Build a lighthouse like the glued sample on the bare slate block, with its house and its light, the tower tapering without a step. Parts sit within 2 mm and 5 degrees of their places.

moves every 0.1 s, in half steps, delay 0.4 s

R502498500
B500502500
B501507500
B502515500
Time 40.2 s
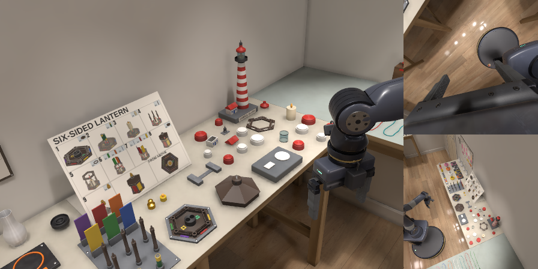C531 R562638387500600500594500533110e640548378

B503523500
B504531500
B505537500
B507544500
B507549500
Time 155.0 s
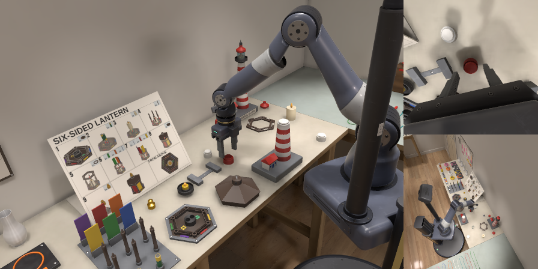C531 R510685515500600500572500569058e565567489

R500514500
R502506500
hold
R502498500
hold
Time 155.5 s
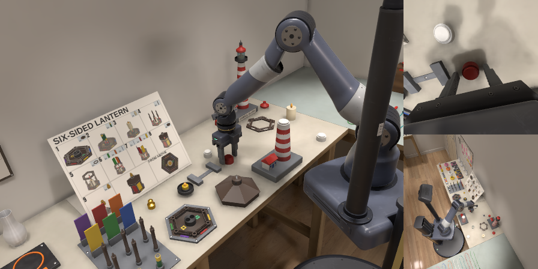C531 R510693515500600500572500569058e561571491

R502498500500500500471
hold
hold
hold
hold
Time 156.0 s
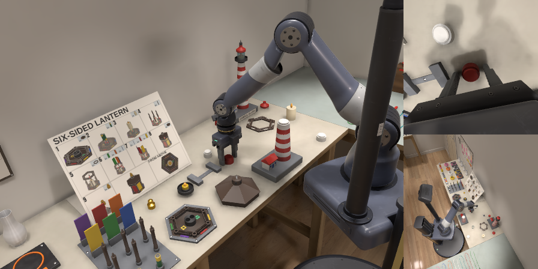C531 R510694515500600500572500569058e561572491

hold
R502496498
R502480498
R504462498
R514436497
R529416494
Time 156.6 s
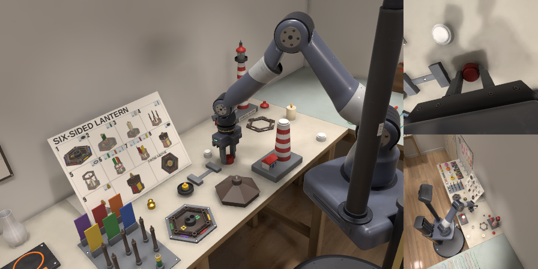C531 R510694515500600500572500569039e561572492

R545410492
R555416490
R561420489
R567422487
R571426488
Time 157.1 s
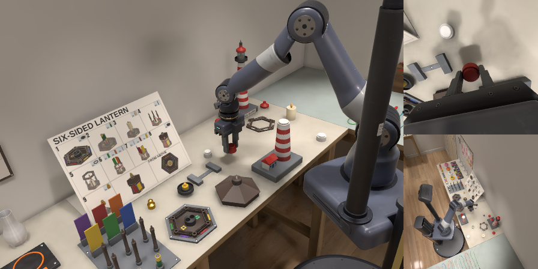C531 R514679514499600500572500569039e569564488

R571430488
R573432488
R577432486
R580434484
R579440486
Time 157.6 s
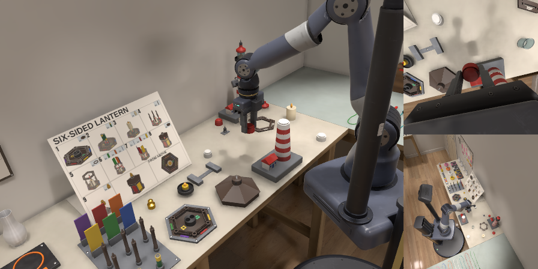C531 R531658511499600500572500569039e591552479

R573460488
R563482489
R539506493
R516520499
R504518502
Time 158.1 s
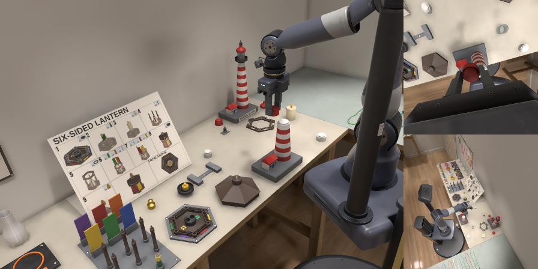C531 R552641508499600500572500569039e614546467

hold
hold
hold
hold
hold
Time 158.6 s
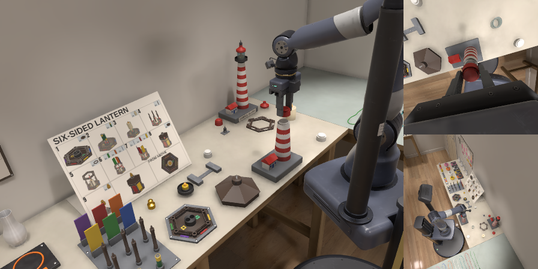C531 R559643506500600500572500569039e621546463

R500500500
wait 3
R502512500
R502524500
R502526502
R502522502
R502518500
R502514500
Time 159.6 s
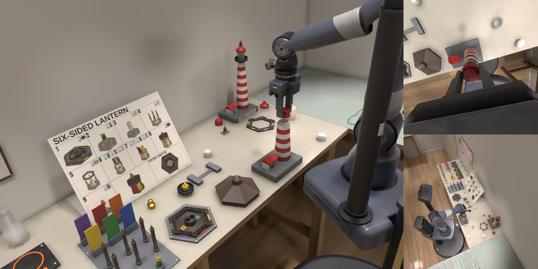C531 R558645506500600500572500569039e620546463

R502510500
R502508500
hold
R502508500
hold
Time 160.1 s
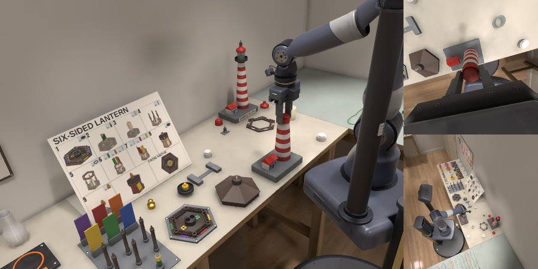C531 R558649507500600500572500569039e618546465

hold
R504492500
R502472500
R502460500
R500464500
R500478500
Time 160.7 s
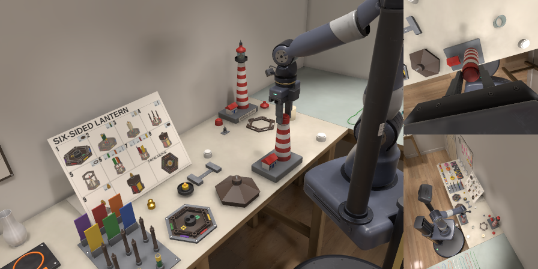C531 R558650506500600500572501569039e617546465

R502492502
R502498502
hold
R502502500
R502514500
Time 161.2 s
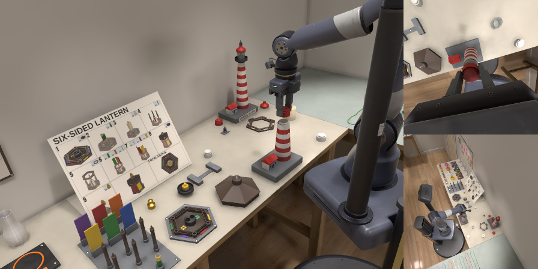C531 R558643506500600500572500569039e621546463

R502524500
R502526500
R502522500
R502518500
R502514500
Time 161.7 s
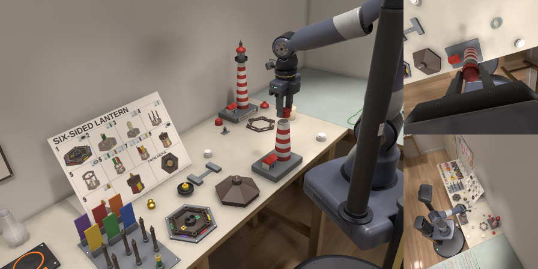C531 R559645507500600500572500569039e620546463

R502510500
R502508500
hold
hold
R500500502500500500517
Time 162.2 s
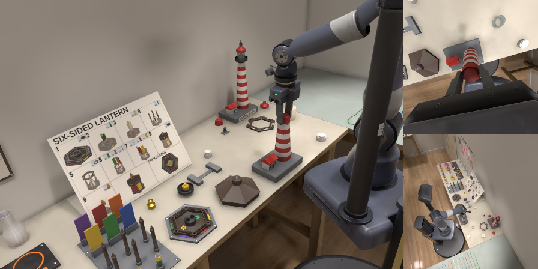C531 R559650507500600500572500569039e618546465

hold
R502500500
hold
hold
hold
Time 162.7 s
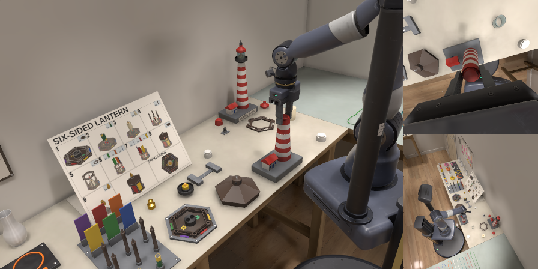C531 R558651507500600500572500569046e617546465

R500482500
R502462502
R511444509500502502500
R523436518500504500500
R544458532500506500500
R561492545500506500500
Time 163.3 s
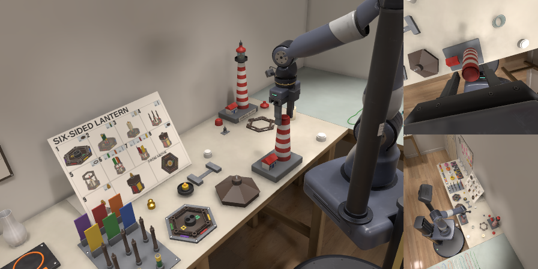C531 R559649507500600500572500569056e618546465

R570524552500508500500
R568544552500508500500
R566556549500508498500
R566562549502508498500
R562566547502508500500
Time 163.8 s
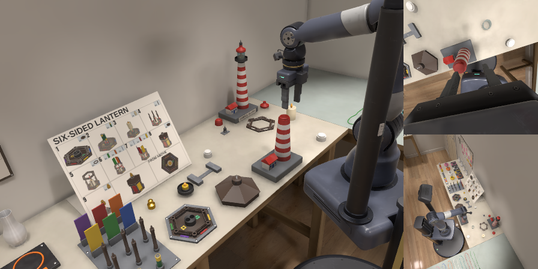C531 R567638513499600500575501566056e624547459

R561568545500508500500
R561568545500508498500
R561570545502508498500
R557574543502506498500
R553576538500506500500
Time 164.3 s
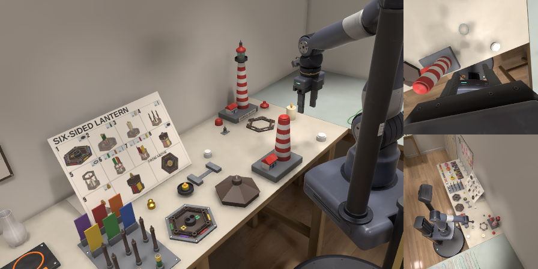C531 R585653526499600500580501560056e618546465

R545578534500506500500
R536574527502506498500
R523558516502504498500
R510538505
R502518500
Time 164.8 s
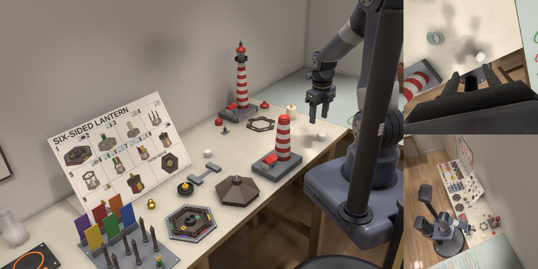C531 R600672538499600499584501555056e613549485

hold
hold
hold
hold
R502514498
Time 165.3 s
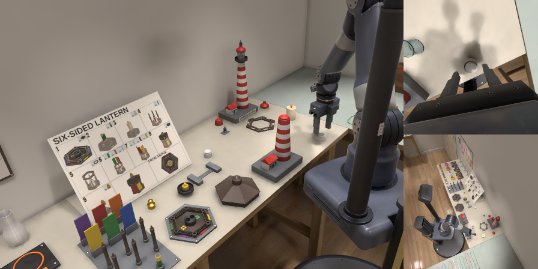C531 R605685542500600500585500552056e612553500

R502528498
R500534500
R500532500
R500524500
R502514500
R502506500
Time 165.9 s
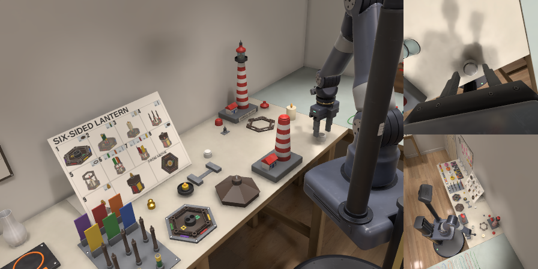C531 R605689542500600500585500552056e612555503

hold
R500500498
hold
hold
hold
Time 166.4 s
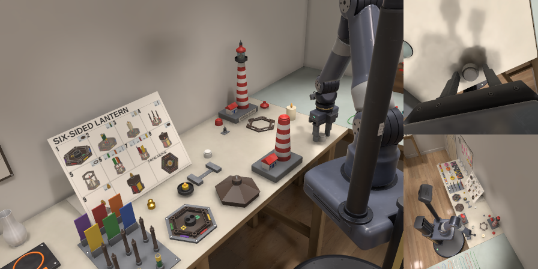C531 R605694542500600500585500552056e611558508

R500498500500500500471
hold
hold
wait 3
R502492500
R502474498
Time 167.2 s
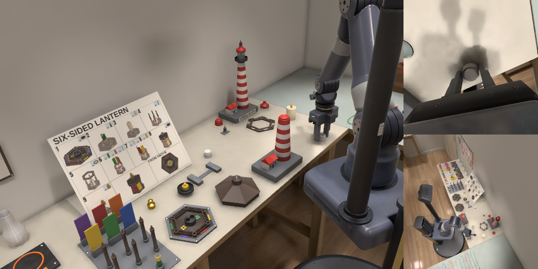C531 R605694542500600500585500552038e611558508

R494450494
R483428487
R472418478
R462416469
R455422464
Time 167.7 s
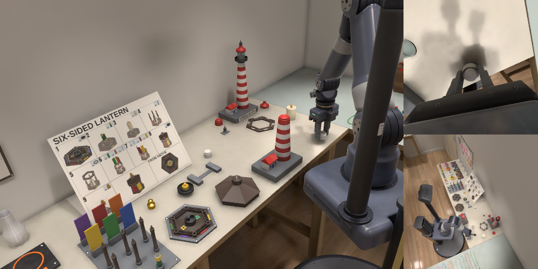C531 R605690542500600500585500552037e611556506

R449426462
R447430460
R445430455
R445432455
R443434457
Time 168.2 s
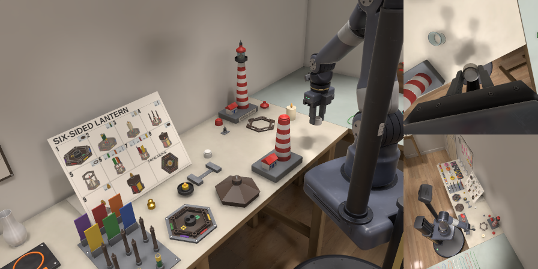C531 R595669534500600500585499552037e613548482

R439434455
R440438453
R438440453
R437444455
R439456455
